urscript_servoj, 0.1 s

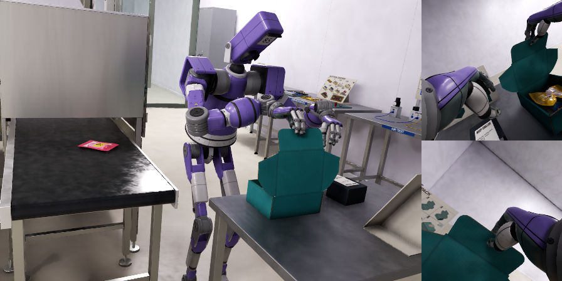R joints 88 24 -69 115 -10 -84 69, 603 -1 312, 72 0 -70, 70 5 72, 0, tips 14 41 123, 17 54 125, 5 53 126, -14 53 123. L joints 27 48 9 129 54 -57 20, 496 244 233, 38 -32 -87, -89 14 -44, 39, tips 15 -20 124, 24 -74 125, 6 -74 125, -10 -40 66. Torso joints 435. Base. Camera 1661 -908 612, -86 44 -26, 43 90 9
servoj([1.5395, 0.4126, -1.2009, 2.0017, -0.1748, -1.4687, 1.2000]) # right
rq_move(255) # right
set_thumb([0.014, 0.041, 0.123]) # right
set_index([0.017, 0.054, 0.125]) # right
set_middle([0.005, 0.053, 0.126]) # right
set_ring([-0.014, 0.053, 0.123]) # right
servoj([0.4685, 0.8406, 0.1517, 2.2457, 0.9422, -0.9973, 0.3509]) # left
rq_move(151) # left
set_thumb([0.015, -0.020, 0.124]) # left
set_index([0.024, -0.074, 0.125]) # left
set_middle([0.006, -0.074, 0.125]) # left
set_ring([-0.010, -0.040, 0.066]) # left
set_torso([0.435])
set_base([0.000, 0.000, 0.0000])

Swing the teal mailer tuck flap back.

servoj([1.4823, 0.4400, -1.3026, 2.0127, -0.4169, -1.4363, 1.3138]) # right
rq_move(254) # right
set_thumb([0.019, 0.069, 0.109]) # right
set_index([0.020, 0.035, 0.117]) # right
set_middle([0.005, 0.044, 0.121]) # right
set_ring([-0.012, 0.045, 0.120]) # right
servoj([0.4781, 0.8420, 0.1471, 2.2435, 0.9415, -1.0007, 0.3535]) # left
set_torso([0.434])
set_base([0.000, 0.000, -0.0001])
